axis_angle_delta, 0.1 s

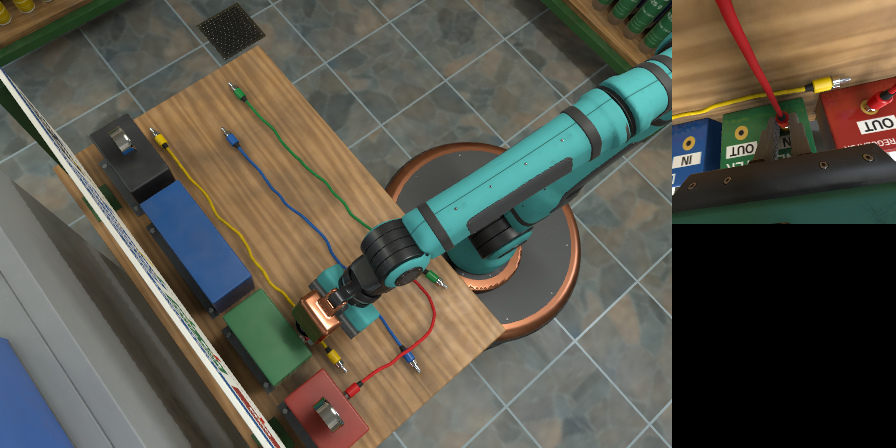R 581 -136 48, 69 -10 -71, 15 99 0, 15. Camera 693 -75 990, -29 -16 -94, -67 74 8

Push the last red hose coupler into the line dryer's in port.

position: 0.0 0.0 0.0; gripper: 3.8
